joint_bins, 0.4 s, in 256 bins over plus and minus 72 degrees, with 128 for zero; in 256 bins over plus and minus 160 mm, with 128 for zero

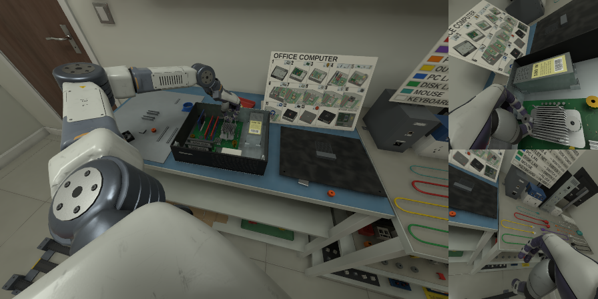R joints 120 78 -102 139 75 -79 63, 423 -268 187, 0 0 -100, 100 0 0, 37, tips 15 20 124, 24 73 125, 6 73 125, -10 40 66, -22 39 60. L joints 108 82 -117 95 102 -45 -17, 537 453 64, -1 0 -100, -91 41 0, 5, tips 17 -33 125, 15 -61 126, 7 -45 63, -10 -43 56, -22 -42 51. Torso joints 597. Base. Head 45 48. Camera 105 57 507, 47 47 -74, 71 -70 0

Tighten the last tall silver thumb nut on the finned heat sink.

128 128 128 128 128 128 128 99 128 128 128 128 128 128 128 128 128 128 128 128 128 128 128 120 116 132 104 168 104 55 0 128 128 128 128 128 128 128 128 128 128 128 128 128 128 128 129 128 128 128 128 128
